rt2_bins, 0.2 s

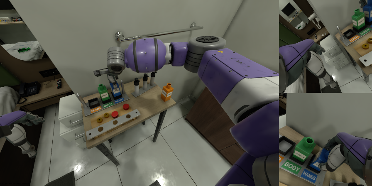R 625 -108 97, 0 0 -100, 100 1 0, 39, tips 15 18 124, 23 72 126, 7 72 125, -10 42 56. L 448 197 141, 0 0 -100, -100 -1 0, 96, tips 15 12 123, 21 -106 124, 4 -106 125, -13 -107 122. Base. Head -29 45. Camera 185 -39 448, 62 -34 -70, -48 -88 0

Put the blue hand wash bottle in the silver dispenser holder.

0 128 128 126 128 128 128 190 128 128 128 128 128 128 128 128 128 128 128 128 128 128 128 128 128 128 0 128 128 128 128 128 128 128 128 128 128 128 128 128 128 128 128 128
